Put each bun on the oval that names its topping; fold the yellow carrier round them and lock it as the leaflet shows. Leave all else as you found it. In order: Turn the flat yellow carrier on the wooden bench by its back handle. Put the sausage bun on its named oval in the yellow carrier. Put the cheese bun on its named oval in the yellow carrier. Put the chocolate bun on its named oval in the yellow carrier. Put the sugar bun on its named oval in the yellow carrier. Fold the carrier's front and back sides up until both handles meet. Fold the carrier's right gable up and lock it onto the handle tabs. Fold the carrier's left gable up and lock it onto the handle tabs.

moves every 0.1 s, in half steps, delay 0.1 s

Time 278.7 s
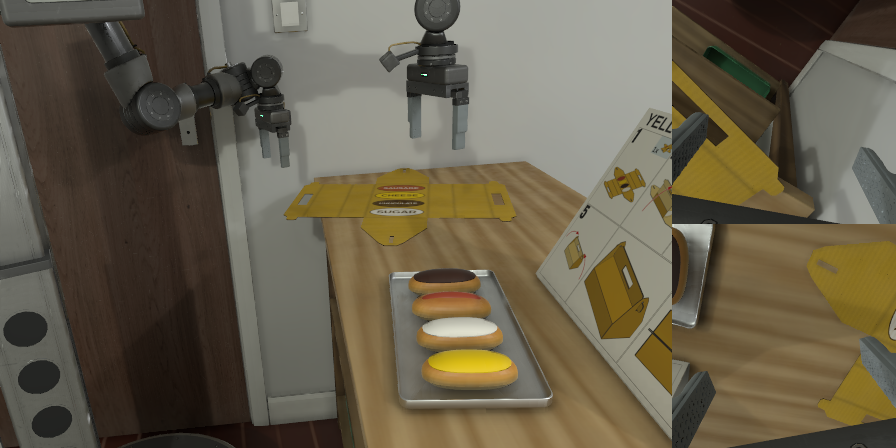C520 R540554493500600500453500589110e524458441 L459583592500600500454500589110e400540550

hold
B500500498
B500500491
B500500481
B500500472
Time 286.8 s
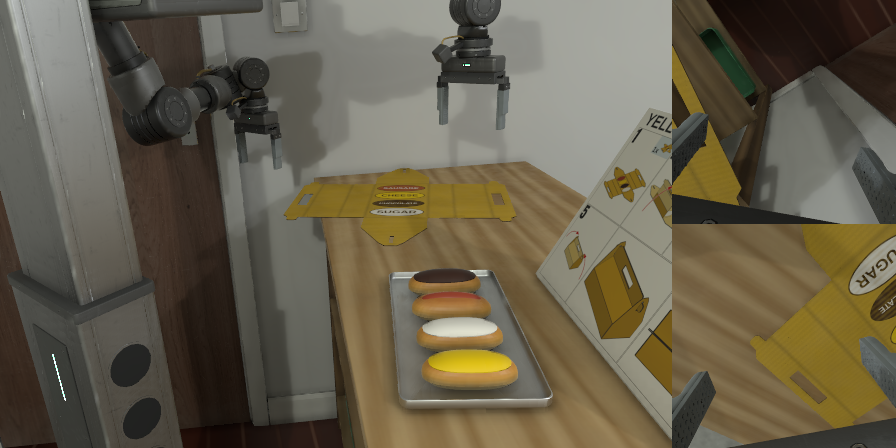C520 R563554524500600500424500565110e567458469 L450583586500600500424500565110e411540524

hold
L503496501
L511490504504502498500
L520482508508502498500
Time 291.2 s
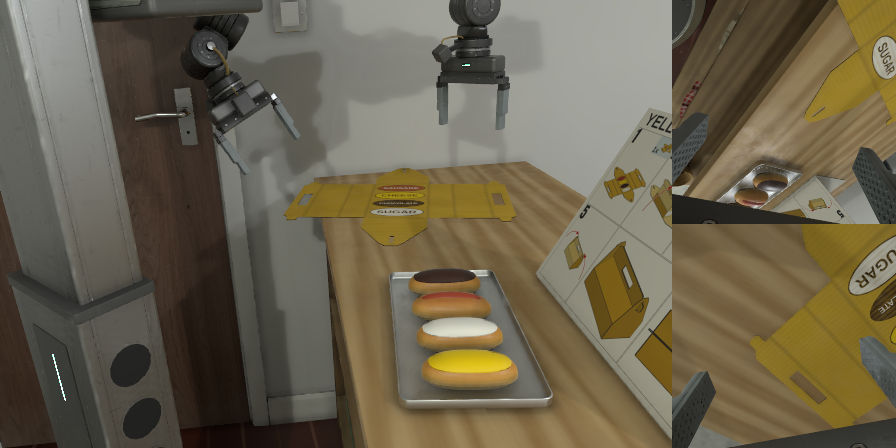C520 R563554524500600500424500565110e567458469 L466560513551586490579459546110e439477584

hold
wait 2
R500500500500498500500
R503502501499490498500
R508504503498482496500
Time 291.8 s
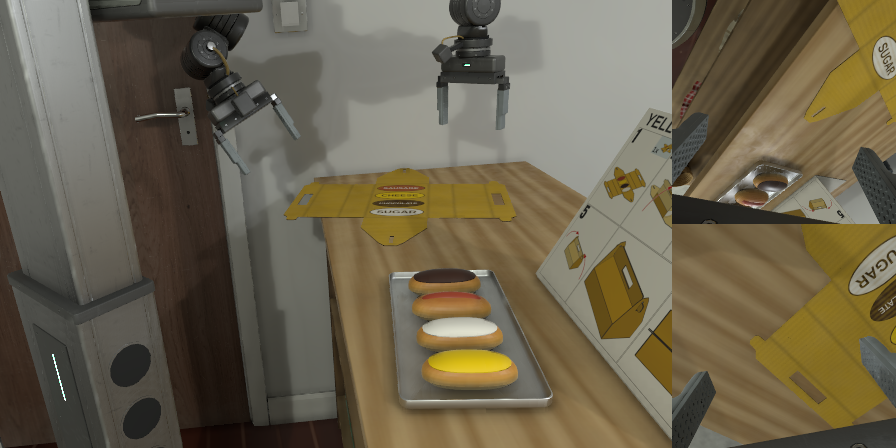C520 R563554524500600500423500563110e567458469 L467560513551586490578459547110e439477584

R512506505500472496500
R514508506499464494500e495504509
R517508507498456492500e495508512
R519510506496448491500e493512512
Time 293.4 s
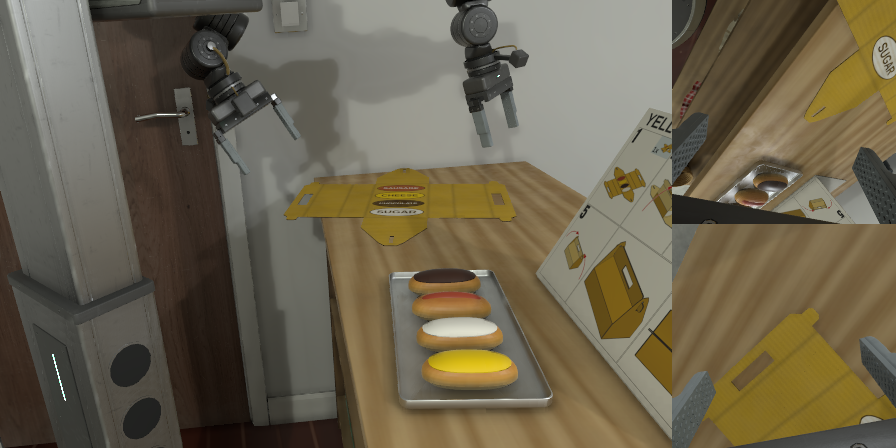C520 R581561530529596495445512417110e558464482 L467560513551586490578459547110e439477584

R519502506480448492500e489510514
R516502506483456493500e490504512
R513500505487464495500e493502508
R510500502489474496500e495504507
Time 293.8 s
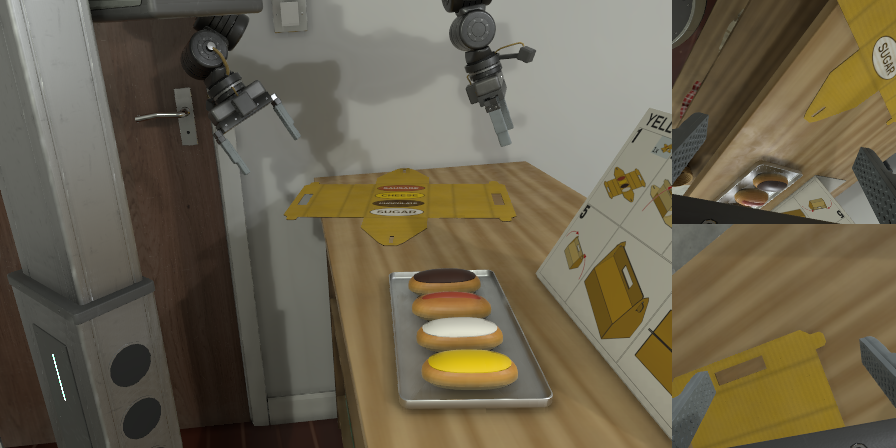C520 R584561532535593494474503403110e556465485 L467560513551586490579459546110e439477584

R504502503492482497500
R503500501
hold
R500500500500500500500
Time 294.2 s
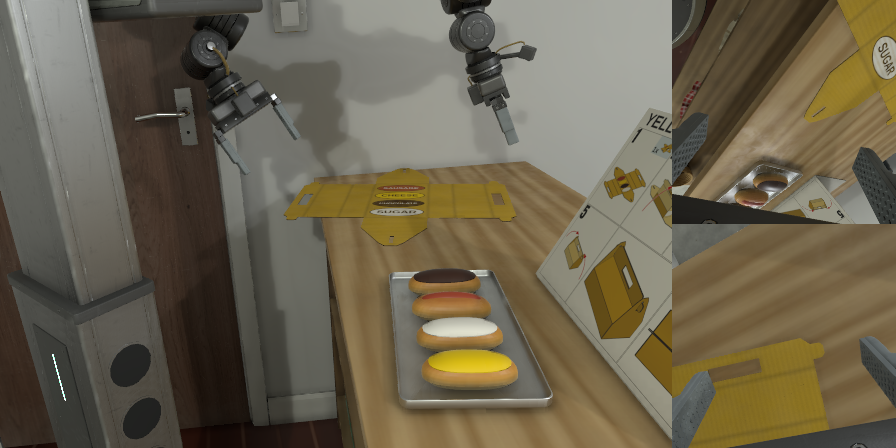C520 R585562532537593493482500402110e556466485 L467560513551586490578459547110e439477584

R500500500
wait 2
R500508500e501508497 L500508500e500508500
R500522500e501524497 L500522500e500524500
R499542498e502542499 L500540500e498542501
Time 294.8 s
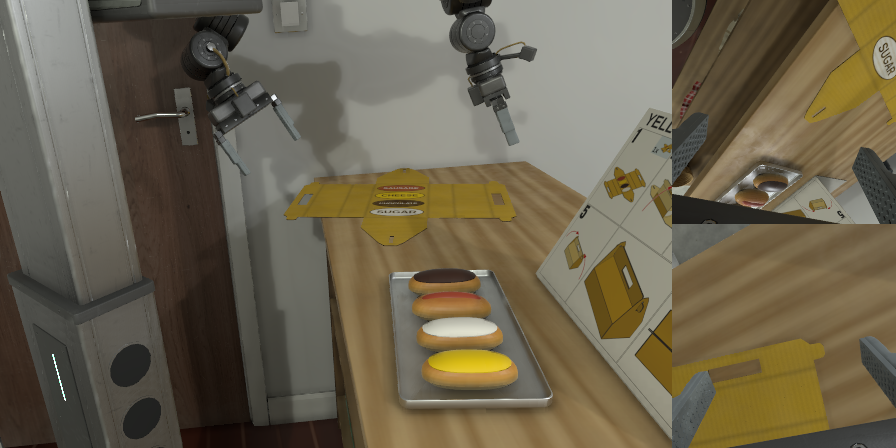C520 R585563532537593493482500402110e556468485 L467562513551586490578459546110e439479584

R500554500e500552500 L500554500e491558504
R500560500e496558502 L500562500e481568507
R501550502e498550501 L498552501e487558504
R498544501e500544500 L498546501e495548503
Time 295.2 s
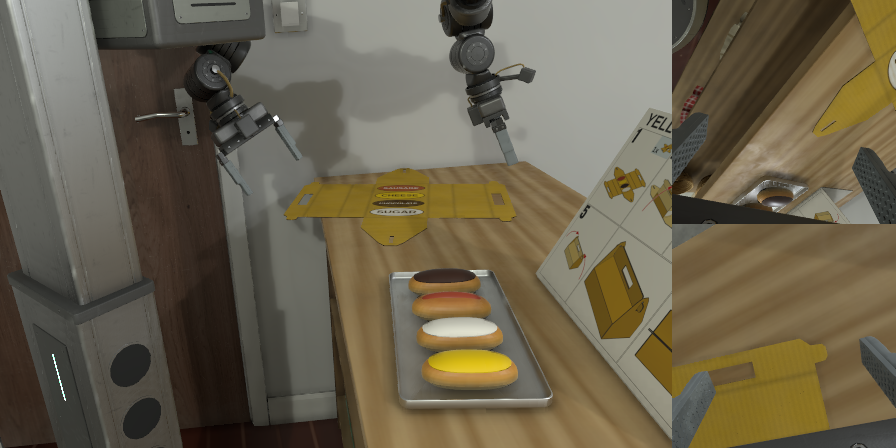C520 R585574532537593493482500402110e555478485 L467573513550586490578459547110e436491585

R500540500e502540499 L499540498e504540500
R499532498e504536498 L500532500e519524493
Le519508493
R500504500 L500504500
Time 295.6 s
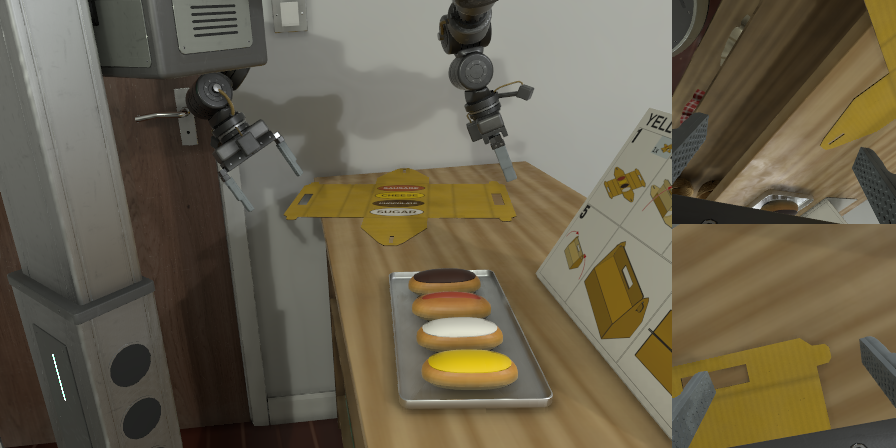C520 R585580532537593493482500402110e556485485 L467579513551586490578459547110e439496584

hold
hold
hold
R500506500
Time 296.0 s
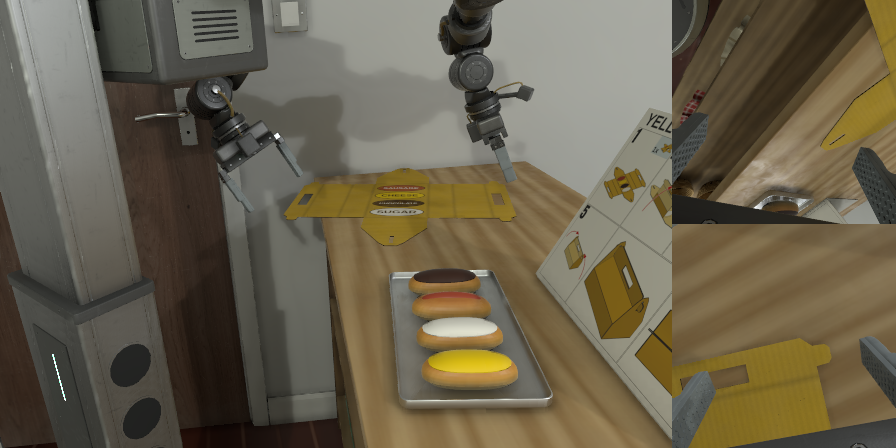C520 R585580532537593493482500402110e556485485 L466579513551586490578459547110e439496584

R501540502
R502576504500498500500
R501594502
R502586504
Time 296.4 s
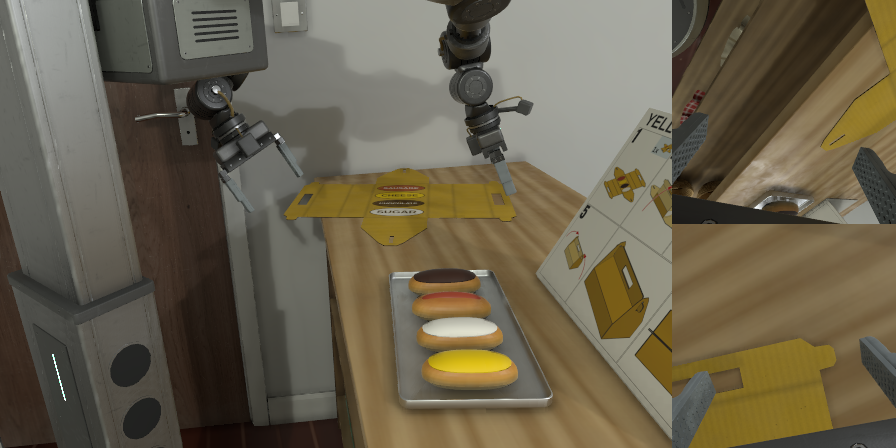C520 R585592532537593493483500402110e551493488 L467579513551586490578459547110e439496584

R501556502
R498522501502498499500 L500500500
hold
hold
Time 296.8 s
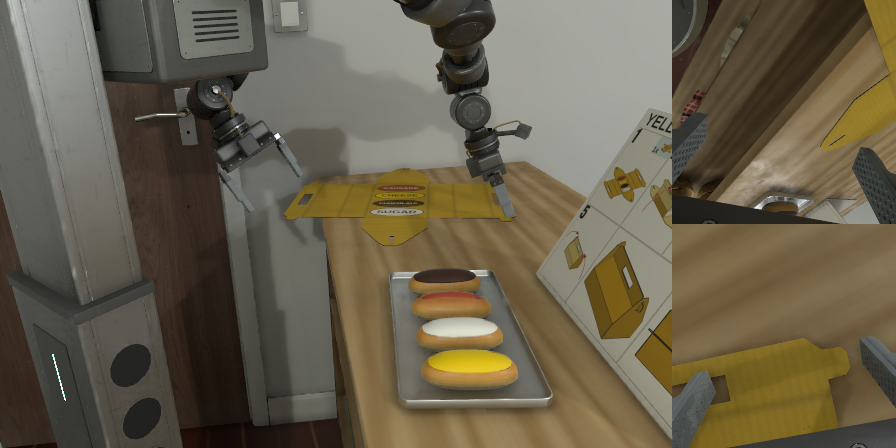C520 R585599533537593494484500401110e549499489 L467579513551586490578459547110e439496584

R500500500
R501506502
R501516502498500501500
R500522500
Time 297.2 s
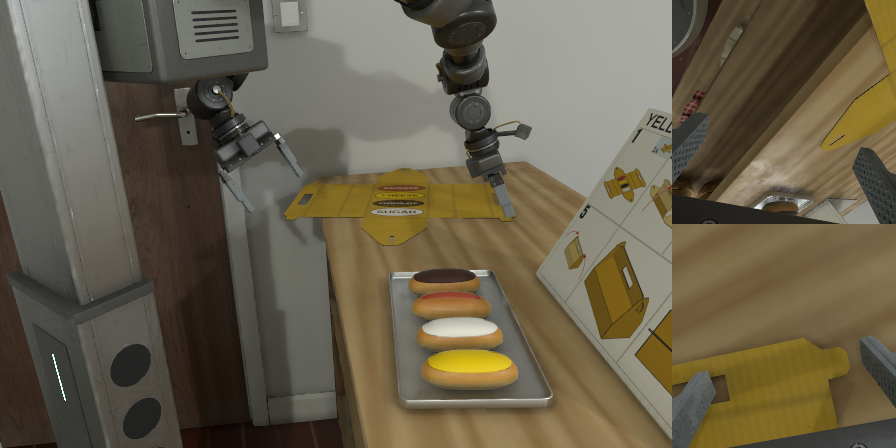C520 R585600533537593494483500401110e547500489 L467579513551586490578459547110e439497584

R500522500
R502514499
hold
hold
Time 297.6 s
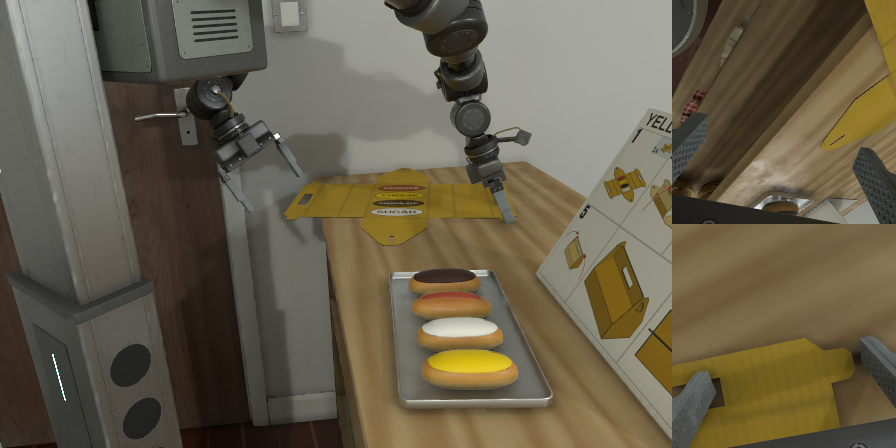C520 R585602533537593494484500401110e545502490 L466579513551586490578459546110e439497584

hold
R499508498500500500483
hold
hold
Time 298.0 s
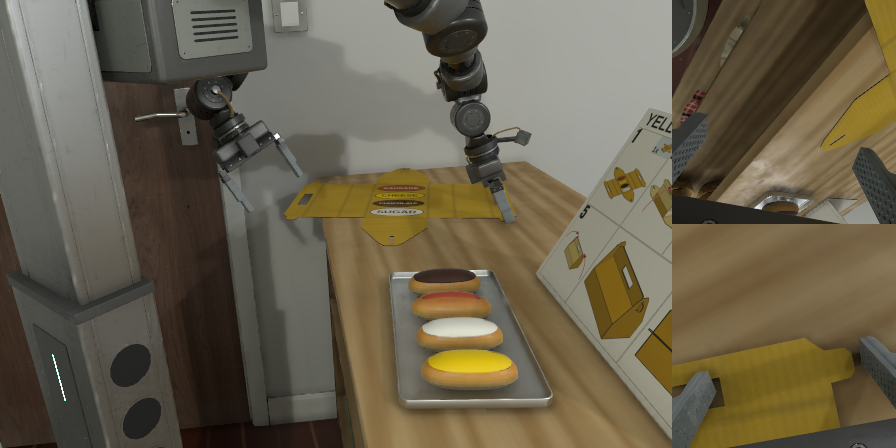C520 R585602533537593494483500401099e546502490 L466579513551586490578459547110e439497584

hold
hold
R500508500498500501493
hold
hold
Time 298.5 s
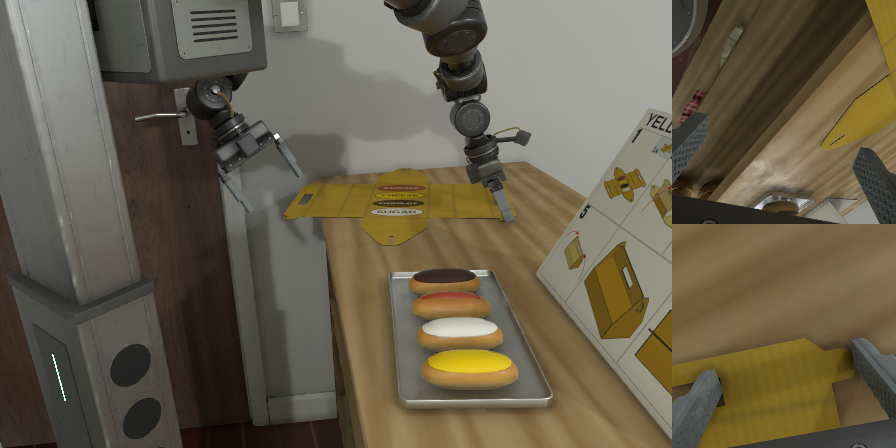C520 R585602533537593494483500401099e545502490 L466579513551586490578459547110e439497584

R500508500498500501504
hold
R501506497
R501500497
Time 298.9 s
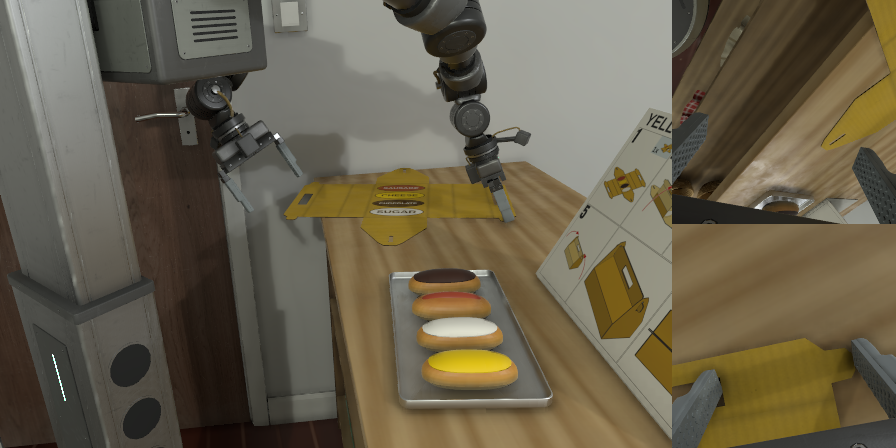C520 R585602533537593494484500401099e545502490 L466579513551586490578459547110e439497584

R501494497
R506492499500494500500
R509494500500488500500
R515498504500480500500
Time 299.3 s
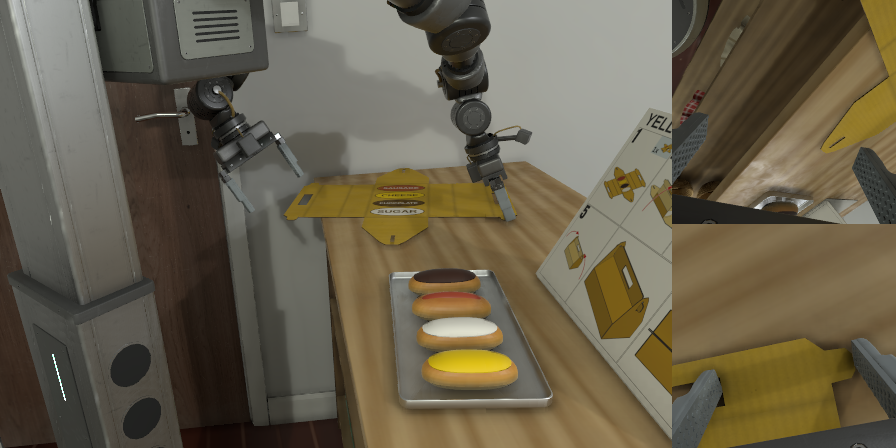C520 R586601533537593495487500401099e547501489 L467579513551586490578459547110e439497584

R517498507500472500500
R517500512500466500500
R515500513500462500500
R511500513501462502500
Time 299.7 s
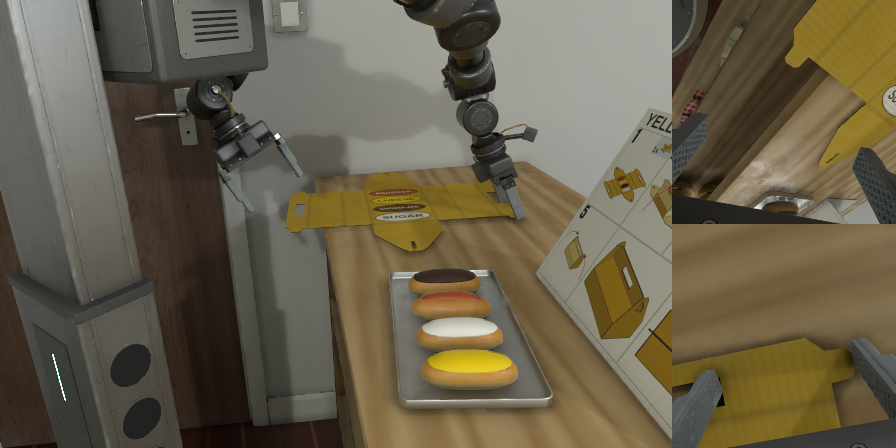C520 R589602535537593502509499400099e550499486 L467579513551586490578459547110e439497584

R507498514501462502500
R502498517500462500500
R494500519502462499500e516498479
R491500518502466499500e515504477
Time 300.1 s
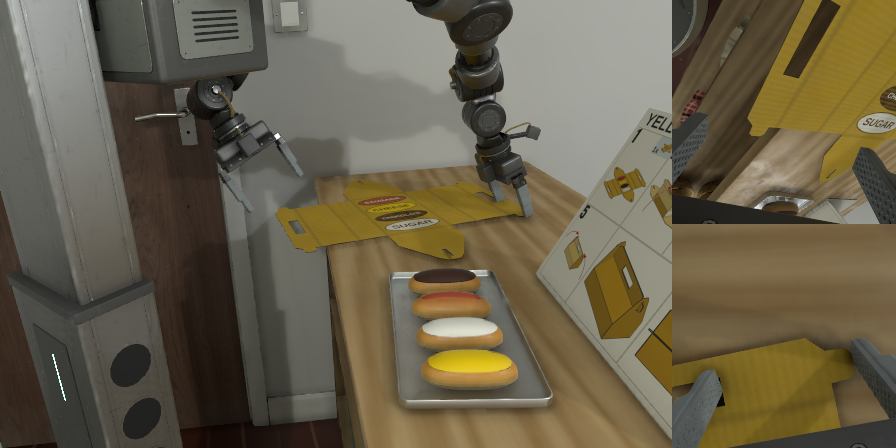C520 R590601538535593512534499406099e553497483 L467579513551586490578459547110e439497584

R488502512501470502500
R490500512500476500500
R490500507500482500511
hold
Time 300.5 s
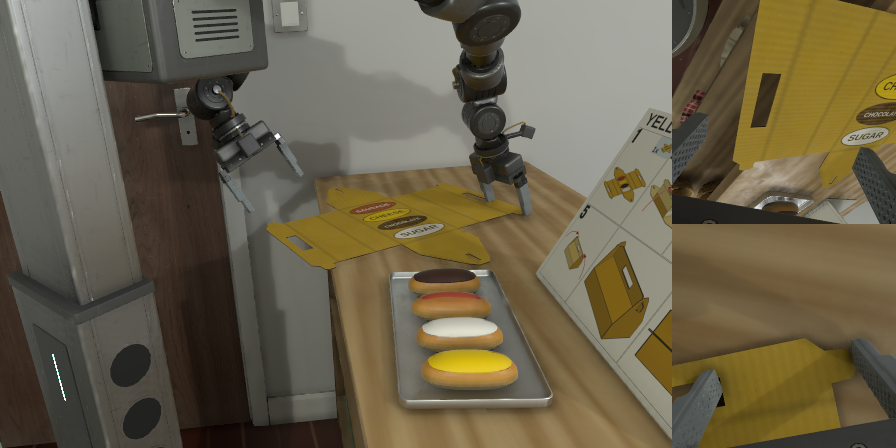C520 R588602540532593518550500413099e555497481 L467579513551586490578459547110e438497584

R498500501
hold
hold
hold
R500468500
